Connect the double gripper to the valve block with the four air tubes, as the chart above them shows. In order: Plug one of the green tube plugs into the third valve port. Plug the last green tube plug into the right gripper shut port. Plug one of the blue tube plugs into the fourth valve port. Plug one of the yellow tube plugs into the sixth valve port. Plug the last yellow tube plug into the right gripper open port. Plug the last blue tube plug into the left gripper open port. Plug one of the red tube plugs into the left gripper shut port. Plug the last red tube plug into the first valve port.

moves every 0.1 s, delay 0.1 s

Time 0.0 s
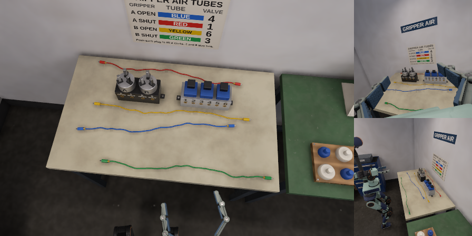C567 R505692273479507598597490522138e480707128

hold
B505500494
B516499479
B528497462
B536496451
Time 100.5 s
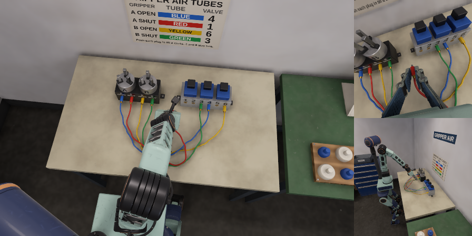C567 R491764368508584554599501484013e479641271

R505508502502500500500
R506508502502500500500
R505506502503500499500
R505506501503501499500
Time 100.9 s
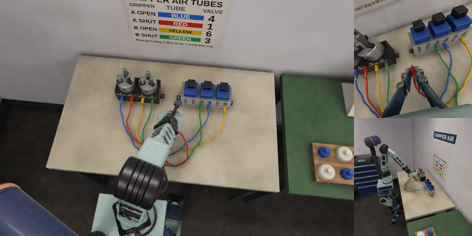C567 R494768369508582556599501484013e476641276

R506506501503501499500
R507507502
R507508502502500500500
R507509502503500500500
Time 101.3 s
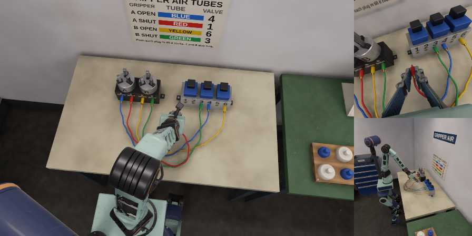C567 R496770370510579560599500484013e474642281

R511515505506500499500
R517523508508499498500
R518521510506498499500
R515512511503497499500
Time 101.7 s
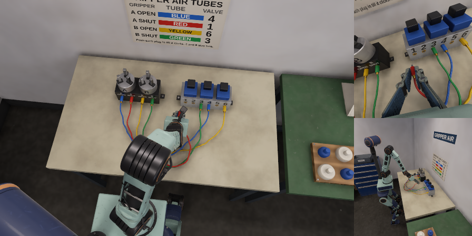C567 R500776372510575565599501484013e481646291

R508505509501497499500e510507509
R504502506501498500500e504504505
hold
R500499501500499500500
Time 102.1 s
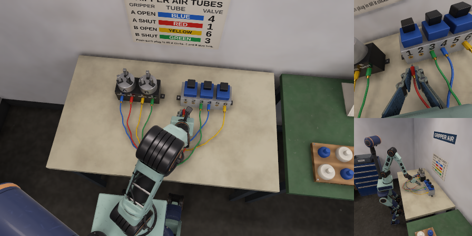C567 R505781376508572569599500489013e486650296

hold
R500500500
hold
hold
hold
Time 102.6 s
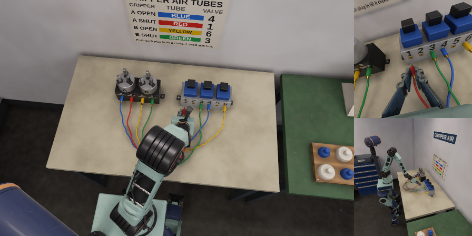C567 R505781376507572569599500490013e486650296

hold
R500500502
R501499508
R502499513
R503500514
R503500513
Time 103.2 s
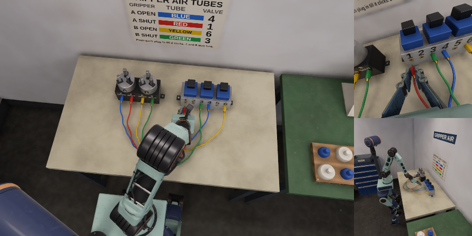C567 R506781379507572569599500490013e487651297

R502500511
R501500509
R501499508
R501499511
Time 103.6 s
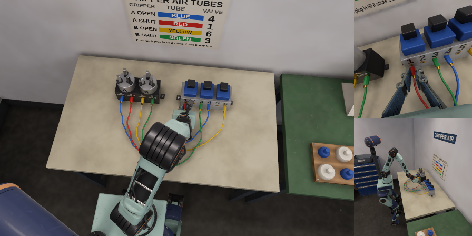C567 R507781383507572569599500490013e487652299

R502500511
R501500510
R501500510
R501500510
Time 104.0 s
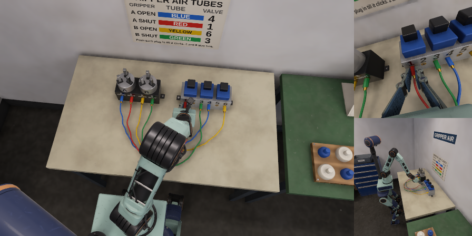C567 R507781385507573568599500489013e488652300

hold
R502500510
hold
hold
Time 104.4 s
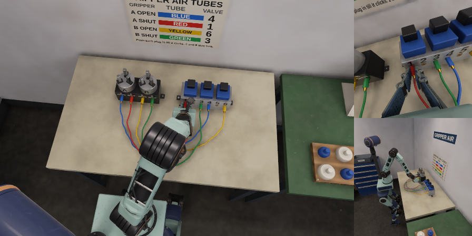C567 R507781386507573568599500489013e488652300

R500501502501500500500
R501500502502500500500
R500500501
R500500499
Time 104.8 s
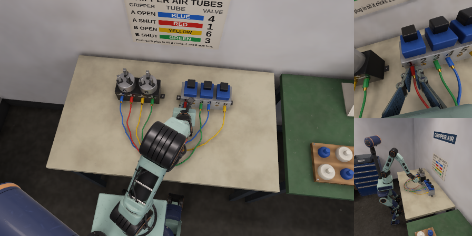C567 R507781385507573568599501490013e488652299

hold
hold
R500500498
R500500497
hold
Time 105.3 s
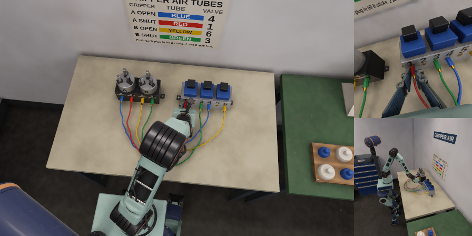C567 R507781385507572569599501490013e488652300

hold
R500500498500500500515
R500500500
hold
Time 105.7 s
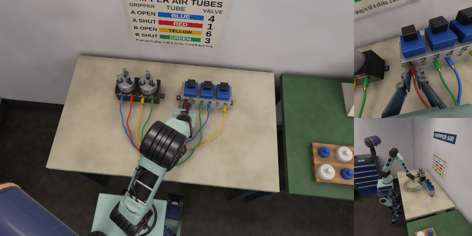C567 R507781385507572569599501490018e488652300

hold
hold
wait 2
R500491495
R499481489500500500513
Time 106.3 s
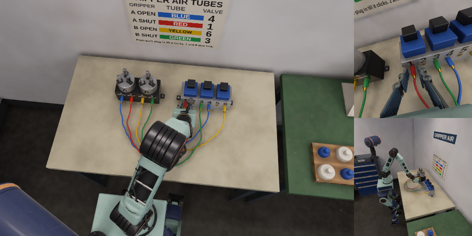C567 R507781385507572569599501490029e488652300

R499469485
R498461486500500500533
R498458487
R499459488500500500525
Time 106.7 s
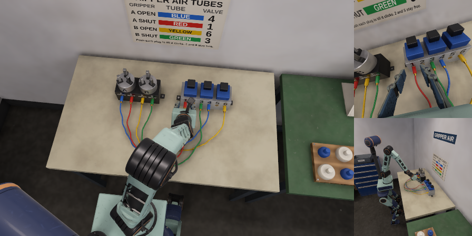C567 R506766379507572569599501490055e482645286

R500465490
R500471492500500500510
R500478495
R500483497
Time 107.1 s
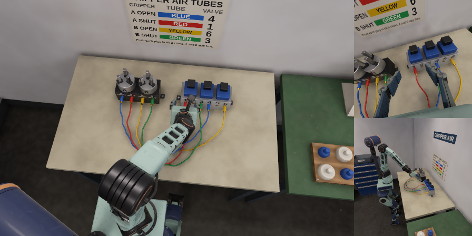C567 R506751375507572569599500490080e470640273

R500491498
hold
hold
hold
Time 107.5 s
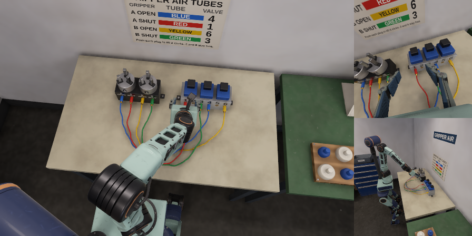C567 R506748374507572569599500490080e465640270

hold
hold
hold
hold
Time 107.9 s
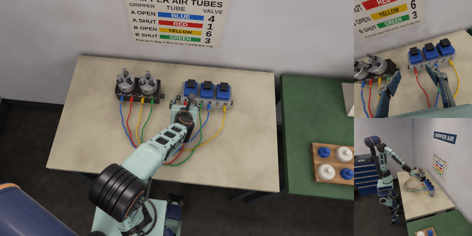C567 R506748374507572569599501490080e465640270

hold
hold
hold
hold
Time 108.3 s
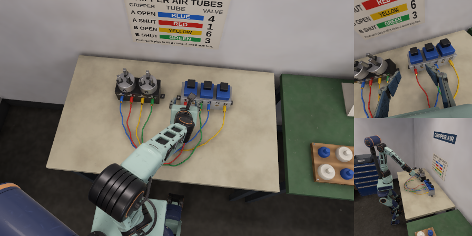C567 R506748374507572569599501490080e465640270

done
